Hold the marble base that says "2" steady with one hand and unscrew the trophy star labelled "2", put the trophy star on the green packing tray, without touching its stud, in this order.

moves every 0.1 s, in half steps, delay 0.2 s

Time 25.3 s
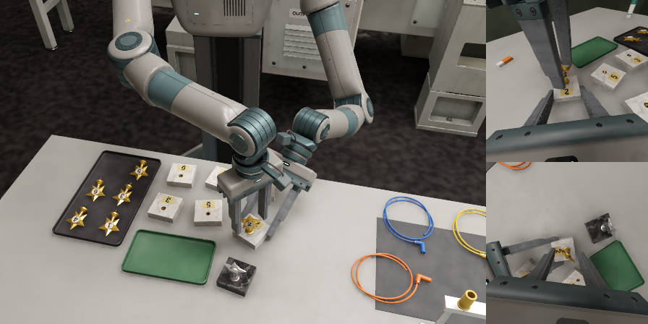C546 R504701396500600500407500463060e442633455 L507712400452562438421500561065e582709505

R497496503500654500500
R497496505500654500500
R497496505500654500500
R497498505500652500460
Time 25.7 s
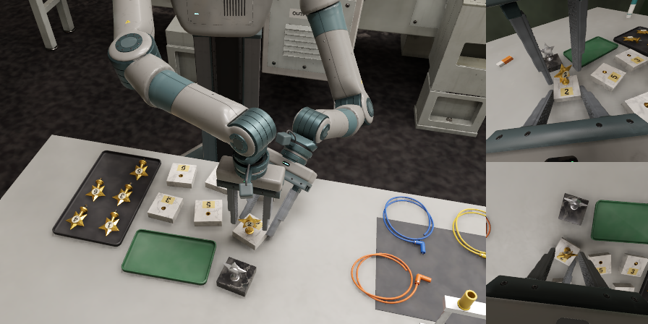C546 R504701395500600500411500546060e442634455 L507712400452562438421500561065e582709505

R497498503500594500460
R499498502500502500460
R499498502500420500480
R499498502500372500500
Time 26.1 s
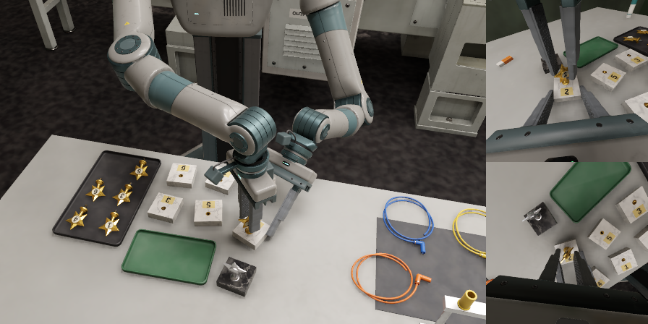C546 R504701396500600500462500592013e442635455 L507712400452562437421500561065e582709505

R499498502500354500500
R499498502500348500500
R499498502498346501500
R499498502498346501500
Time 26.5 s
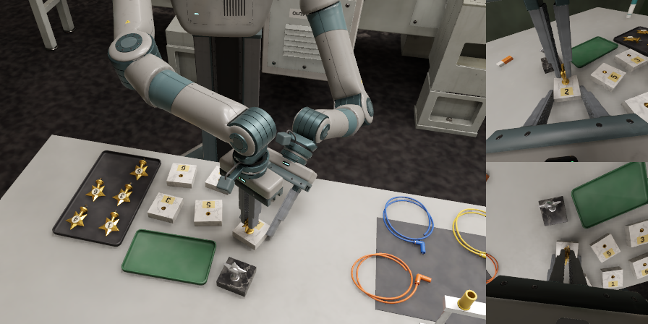C546 R504701396500600500413500550010e443633455 L507712400452562438421500561065e582709505

R497498503500346500500
R497498503500346500500
R497498503500346500500
R497498503500346500500e507504502
